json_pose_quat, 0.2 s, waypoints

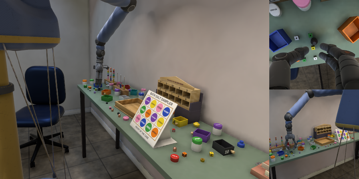R 689 87 66, -10 3 -99, -66 -75 5, 29, tips 0 -26 176, 15 25 178, -15 25 178. Base. Camera -453 -1041 442, 81 53 -26, 55 -83 4
{"arm": {"position": [0.689, 0.087, 0.066], "rotation": [0.005, 0.935, -0.351, -0.054], "gripper": 0.029, "thumb": [0.000, -0.026, 0.176], "index": [0.015, 0.025, 0.178], "middle": [-0.015, 0.025, 0.178]}, "base": [0.000, 0.000, 0.000]}

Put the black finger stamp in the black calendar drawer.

{"arm": {"position": [0.690, 0.085, 0.064], "rotation": [0.005, 0.935, -0.352, -0.054], "gripper": 0.030, "index": [0.015, 0.026, 0.178], "middle": [-0.015, 0.026, 0.178]}}
